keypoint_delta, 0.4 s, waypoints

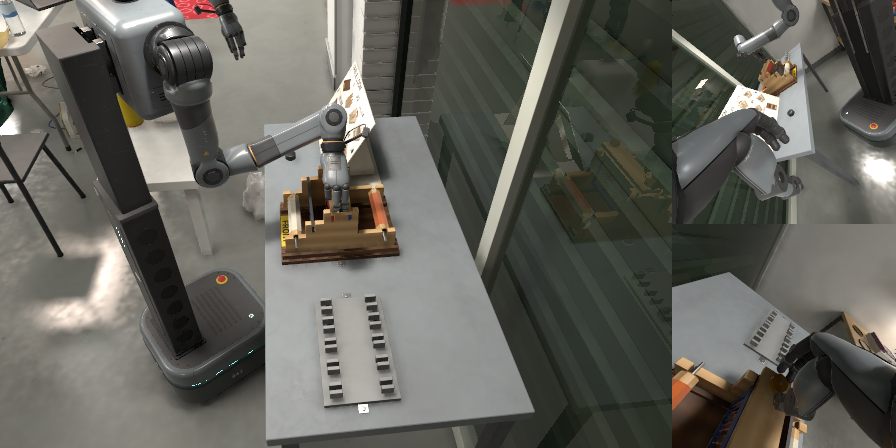R 13 893 999, 0 100 0, 3 0 -100, 25, tips 13 26 122, 26 70 125, 6 64 123, -13 42 57. L -383 858 1812, 12 99 -2, -49 8 87, 52, tips 17 -12 124, 27 -81 125, 6 -81 125, -13 -40 66. Base. Camera 1105, 0 70 71, 100 0 0

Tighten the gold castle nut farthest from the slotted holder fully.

R502500500499501511499501490t504495501i500503500m500509501r500498509 L501500500501500496497500504t500500500i500500500m500500500r500500499 B500500500
